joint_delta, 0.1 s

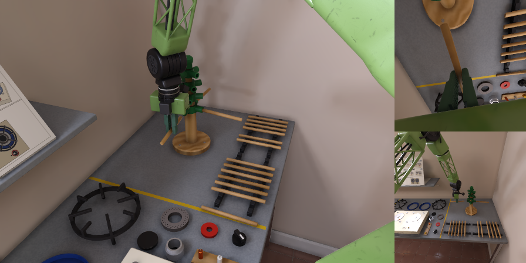R joints -14 52 108 3 21 54, 805 197 152, -2 1 -100, -68 -74 0, 10. Torso joints 871. Base. Camera 24 465 688, 76 -35 -54, -43 -90 -3

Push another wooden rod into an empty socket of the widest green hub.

R509504478512517538490 B500500500
